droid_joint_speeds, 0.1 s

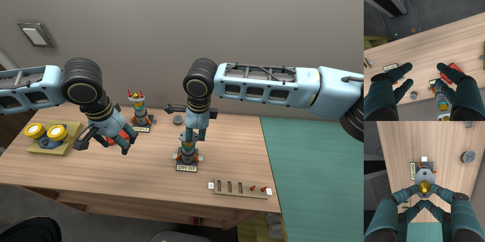R joints 93 14 -99 94 92 -82 76, 430 17 1025, 0 0 -100, 100 6 0, 17, tips 17 -16 130, 19 17 130, -19 5 130, -19 -4 130. L joints 102 72 -103 135 92 -87 -40, 346 232 1056, 0 0 -100, 23 97 0, 46, tips 19 31 131, 19 -31 131, -19 -31 131, -19 31 131. Torso joints 788. Base. Camera 128 13 1481, 60 9 -79, 15 -99 0

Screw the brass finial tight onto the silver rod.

[0.02, -0.02, -0.03, -0.01, 0.03, 0.02, 0.08, 0.99, 0.000, 0.000, 0.000, 0.000, 0.000, 0.000, 0.000, 0.000, 0.000, 0.000, 0.000, 0.000, 0.00, 0.01, 0.00, -0.01, 0.00, 0.00, -0.01, 0.59, 0.000, 0.000, 0.000, 0.000, 0.000, 0.000, 0.000, 0.000, 0.000, 0.000, 0.000, 0.000, 0.000, 0.000, 0.000, 0.00]
